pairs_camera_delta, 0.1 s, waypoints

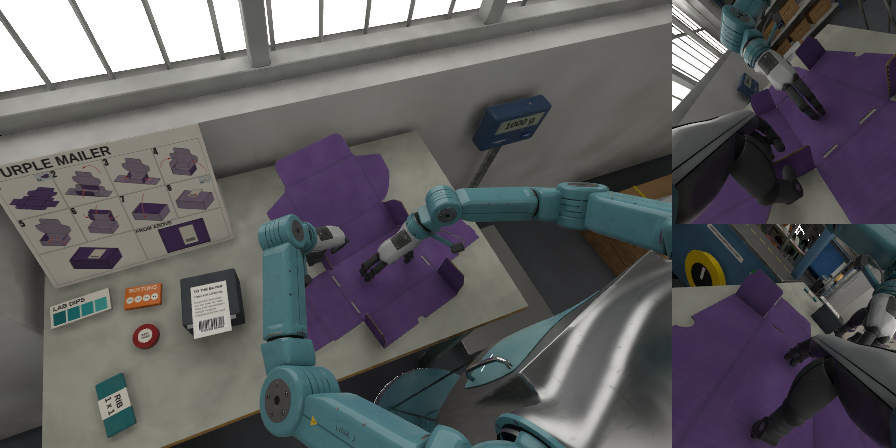R 128 108 956, -8 52 85, -90 33 -28, 96, tips 16 -9 122, 21 106 124, 4 106 126. L -23 74 911, -10 46 88, -83 46 -33, 14, tips 17 -25 106, 18 -64 107, 6 -44 69. Base. Camera 881, 5 -52 -85

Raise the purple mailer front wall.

R: position x=+4 y=+4 z=+10 rotation rx=+0.4 ry=+1.2 rz=-1.1 grip=-1 thumb thumb_x=+4 thumb_y=+1 thumb_z=+0 index index_x=+0 index_y=+1 index_z=+0 middle middle_x=-2 middle_y=-6 middle_z=+2 | L: position x=-1 y=-2 z=-5 rotation rx=+0.3 ry=-0.1 rz=-0.1 grip=+1 thumb thumb_x=+0 thumb_y=+1 thumb_z=+0 index index_x=-1 index_y=-5 index_z=+1 middle middle_x=+0 middle_y=+0 middle_z=+4 | base forward=+0 left=+1 turn_left=+0.0
